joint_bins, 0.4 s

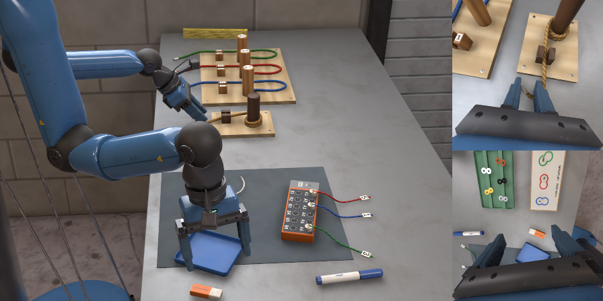R joints 46 7 109 0 -108 -138, 367 -512 996, 10 -10 -99, -99 -4 -10, 94. L joints 1 -15 101 3 -48 167, 477 215 870, 62 -3 -79, -15 -99 -8, 28. Torso joints 801. Base. Camera 190 -1369 1769, 19 82 -54, 97 -23 -1

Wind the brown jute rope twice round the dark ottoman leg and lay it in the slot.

128 128 128 128 128 128 255 128 127 139 127 119 129 128 128 128 128 128
